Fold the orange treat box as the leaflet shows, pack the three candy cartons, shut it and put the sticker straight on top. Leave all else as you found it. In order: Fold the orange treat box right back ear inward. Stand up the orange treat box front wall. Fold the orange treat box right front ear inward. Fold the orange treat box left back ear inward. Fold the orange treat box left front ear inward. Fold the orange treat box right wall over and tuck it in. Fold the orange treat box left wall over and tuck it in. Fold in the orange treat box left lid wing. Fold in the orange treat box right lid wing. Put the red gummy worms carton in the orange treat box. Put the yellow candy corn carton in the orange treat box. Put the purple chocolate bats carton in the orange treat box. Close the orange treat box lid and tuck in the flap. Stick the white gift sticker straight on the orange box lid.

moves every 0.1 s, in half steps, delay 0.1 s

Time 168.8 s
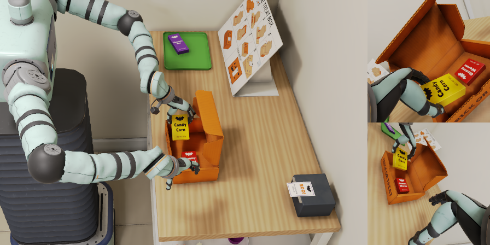C547 R516794464509600502578492562081t512490603i518589604m504590606e434723421 L516804532500600500401500487052t513494604i517429605m503430605e469752601

hold
R498496504 L498496504
hold
hold
hold
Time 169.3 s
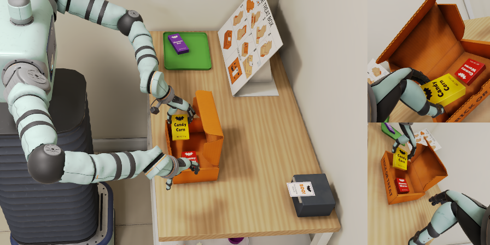C547 R516794464509600502578492562081t512490603i518589604m504590606e434723421 L516804532500600500401500487052t513494604i517429605m503430605e469752601

L515530505e497508488
L532564506e491522478
L529568505e488528477
R499496503 L519556505e487524480
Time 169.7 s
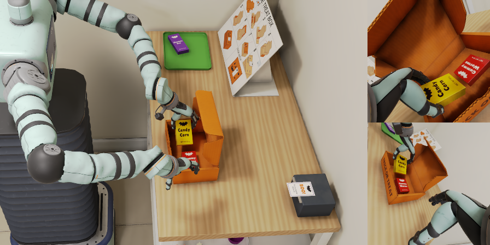C547 R516794464509600502578492562081t512490603i518589604m504590606e434723421 L521815533500600500401500487052t513494604i517429605m503430605e467756598

L509546504
L502536503
L498534504
L499530503
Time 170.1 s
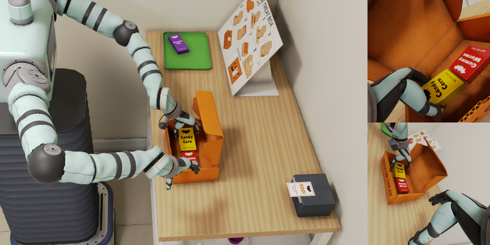C547 R516794464509600502578492562081t512490603i518589604m504590606e434723421 L523823533500600500401500487052t513494604i517429605m503429605e465759595

L501518502
L498504501
hold
hold
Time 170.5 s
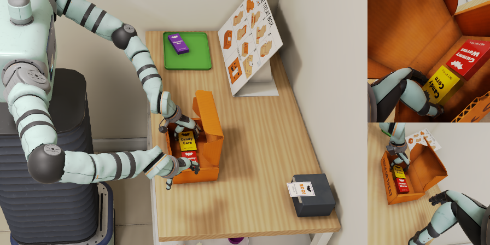C547 R516794464509600502578492562081t512490603i518589604m504590606e434723421 L523827533500600500401500487054t513495604i517429605m503429605e464762594

Lt499494500i500502500m500502500
Lt500498500i500501500m500501500
Lt500501500i500499500m500499500
Lt500502500i500499500m500499500
Lt500502500i500498500m500498500
Lt500502500i500497500m500497500
Lt500505500i500494500m500494500
Lt500506500i500492500m500492500
hold
